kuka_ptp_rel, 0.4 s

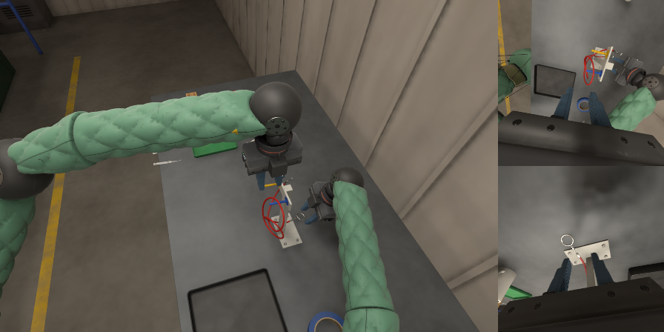R joints -63 143 60 71 137 -86 -108, 913 -276 80, -18 34 -92, -74 -67 -10, 38. L joints 136 -2 -109 57 -42 100 -75, 760 -207 395, 0 0 -100, 76 -65 0, 30. Torso joints 416. Camera 427 -374 916, 52 35 -78, 54 -84 -1

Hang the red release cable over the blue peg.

R: PTP_REL {A1 2.53, A2 -3.00, A3 -0.06, A4 -0.77, A5 -0.24, A6 -4.17, A7 -1.83}
R: GRIP(41.1)
L: PTP_REL {A1 -0.05, A2 0.07, A3 0.00, A4 0.00, A5 -0.01, A6 -0.01, A7 -0.06}
